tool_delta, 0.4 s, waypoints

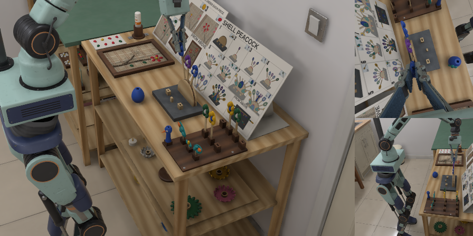R 29 862 1562, 16 94 -32, -90 0 -44, 8. Base. Camera 1066, 1 61 79, 100 -2 0

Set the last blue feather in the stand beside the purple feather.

R500501517500500500492 B500500500
